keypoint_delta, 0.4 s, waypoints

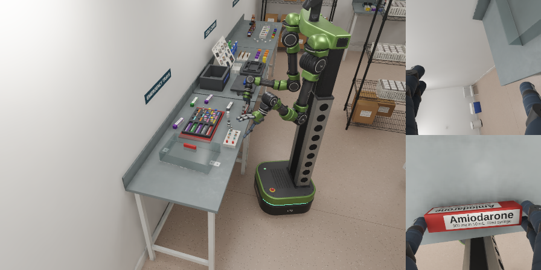R 333 1332 2098, 0 100 0, 38 0 93, 126, tips 0 -73 144, 12 72 146, -12 72 146. L 218 1046 1428, -83 33 -46, 30 94 13, 126, tips 0 75 145, 12 -74 147, -12 -74 147. Base. Camera 1364, -1 61 79, 100 2 0

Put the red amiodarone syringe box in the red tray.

R500495499506501516494501486t500510504i500492503m500491503 L500500500
